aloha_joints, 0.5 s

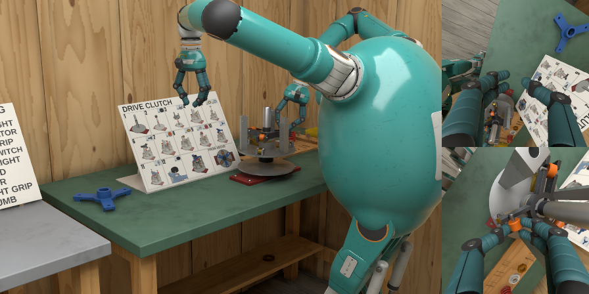R joints 110 61 -101 133 78 -50 63, 363 -70 172, 20 27 -94, 77 55 32, 13, tips 0 -16 145, 12 15 146, -12 14 145. L joints 128 92 -109 109 -66 86 50, 401 349 314, 1 -1 -100, 97 24 1, 19, tips 0 19 145, 12 -17 147, -12 -17 147. Torso joints 479. Base. Camera -708 1471 604, 64 -72 -26, -75 -66 -1
[2.238, 1.610, -1.905, 1.908, -1.156, 1.499, 0.879, 0.15, 0.000, 0.019, 0.145, 0.012, -0.017, 0.147, -0.012, -0.017, 0.147, 1.925, 1.064, -1.767, 2.321, 1.365, -0.880, 1.098, 0.10, 0.000, -0.016, 0.145, 0.012, 0.015, 0.146, -0.012, 0.014, 0.145, 0.479, 0.000, 0.000, 0.000]

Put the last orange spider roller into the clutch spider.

[2.238, 1.610, -1.904, 1.908, -1.156, 1.499, 0.879, 0.15, 0.000, 0.019, 0.145, 0.012, -0.017, 0.147, -0.012, -0.018, 0.147, 1.915, 1.058, -1.771, 2.320, 1.347, -0.878, 1.107, 0.00, 0.000, -0.015, 0.145, 0.012, 0.014, 0.146, -0.012, 0.013, 0.145, 0.479, 0.000, 0.000, 0.000]
